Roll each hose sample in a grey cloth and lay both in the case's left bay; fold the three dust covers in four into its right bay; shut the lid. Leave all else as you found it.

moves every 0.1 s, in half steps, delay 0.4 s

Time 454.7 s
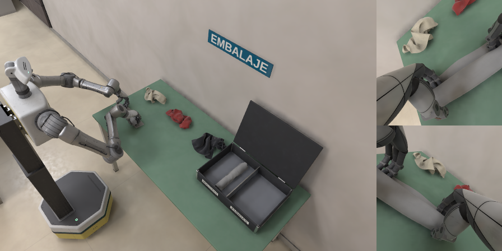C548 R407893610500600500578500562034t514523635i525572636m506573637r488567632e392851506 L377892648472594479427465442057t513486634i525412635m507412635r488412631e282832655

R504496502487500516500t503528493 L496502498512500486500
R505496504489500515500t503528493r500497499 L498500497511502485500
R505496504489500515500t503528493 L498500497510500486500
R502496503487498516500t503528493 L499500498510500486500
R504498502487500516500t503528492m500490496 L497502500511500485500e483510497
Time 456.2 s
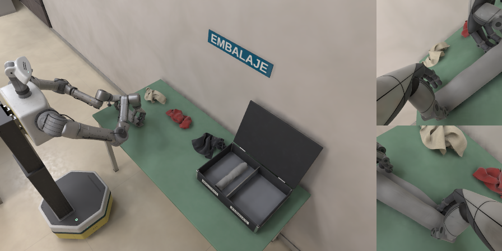C548 R410892612457583465565555552034t514523635i525572636m506574636r488564631e397838529 L378893648512599510423516439058t513486634i525412635m507412635r488412631e265845650

Rt503528493
Rt503528493
Rt503528493 L497498500502500499500t500497500i500502500m500502500r500502500
Rt503528493 L497498500505500494500t501495500i500505500m500505500r500505500
Rt503528493 L498500497507500490500
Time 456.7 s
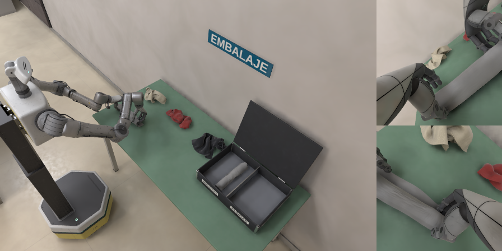C548 R410892612452579461562561549034t514523635i525572636m506574636r489563631e397836532 L378894648517598514424522439058t513486634i525412635m507412635r488412631e264846649

Rt503528493 L498500497509500489500t501495500i500505500m500505500r500505500
Rt503528493 L498500497509500489500t501495500i500506500m500506500r500506500
Rt503528493 L498500497509500489500t501492500i500508500m500508500r500508500e492508496
Rt503528493 L496500498509500489500t502490500i500510500m500510500r500510500
Rt503528493 L496498498507500490500t502490500i500511500m500511500r500511500
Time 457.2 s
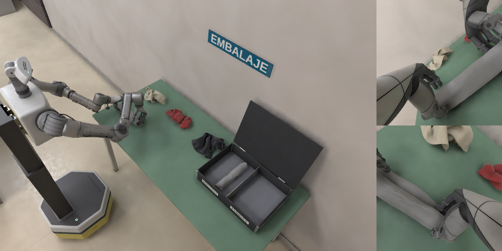C548 R410892612452579461562561549034t514523635i525572636m506574636r489563631e397836532 L378894648522596518425528440050t513483634i525417635m507416635r489416631e262848647

Rt503527493 L498500497507500490500t502490500i500505500m500505500r500505500
Rt503527493 Lt500501500i500507500m500507500r500504500
Rt503527493 Lt501492498i499506498m500504498r500505500
Rt503528493 Lt502483496i499511497m500508497r500506500
Rt503528493 Lt503473494i498514496m499509497r500505500
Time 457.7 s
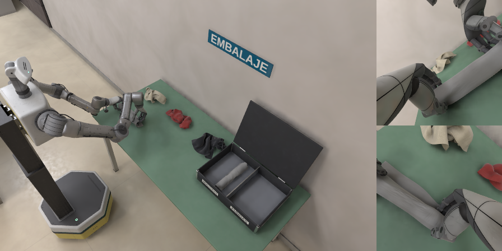C548 R410892612452579462562561549034t514524635i524573636m506574636r489563630e397837532 L378894648531591525428540443034t514477635i525427636m507427636r489429632e259851645

Rt503528493 L499498498t503473494i498514496m499509497
Rt503528492i499484495 Lt503473494
Rt503528492 Lt503473494
Rt503528492 Lt503473493
Rt503528493 Lt503473493
